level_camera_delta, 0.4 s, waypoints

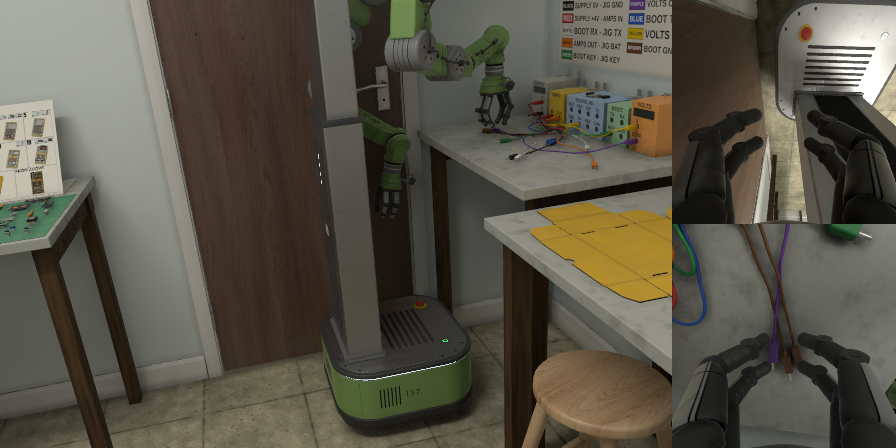R 473 416 1925, 0 100 0, -91 0 -41, 29, tips 19 -22 147, 18 23 146, -18 23 146, -18 -23 147. L 96 705 1960, -24 97 -5, 19 0 -98, 50, tips 18 33 146, 18 -33 146, -18 -33 146, -18 33 146. Base. Camera 1305, -4 35 94, 99 10 0

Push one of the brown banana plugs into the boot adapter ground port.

R492502487500474500500t500500500i500500500m500500500r500499500 L500500500500500500501t500500500i500500501m500500501r500500501 B500500500
